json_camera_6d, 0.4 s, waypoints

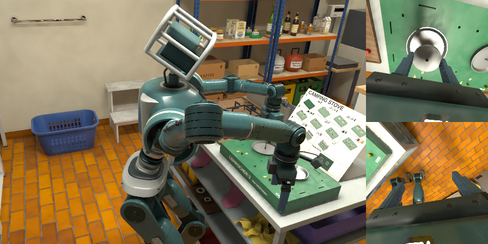R 288 216 986, -4 89 45, -9 45 -89, 110. L 387 55 1475, -5 89 45, 35 44 -83, 58. Base. Camera 1662, 4 -89 -45
{"right": {"position": [0.288, 0.216, 0.986], "rotation": [0.995, 0.078, -0.060, -0.088, 0.447, -0.890], "gripper": 0.110}, "left": {"position": [0.387, 0.055, 1.475], "rotation": [0.935, -0.120, 0.334, 0.352, 0.438, -0.828], "gripper": 0.058}, "base": [0.000, 0.000, 0.000]}

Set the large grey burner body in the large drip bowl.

{"right": {"position": [0.288, 0.216, 0.986], "rotation": [0.995, 0.078, -0.060, -0.089, 0.447, -0.890], "gripper": 0.110}, "left": {"position": [0.385, 0.062, 1.477], "rotation": [0.935, -0.130, 0.329, 0.352, 0.441, -0.826], "gripper": 0.049}, "base": [0.000, 0.000, 0.000]}
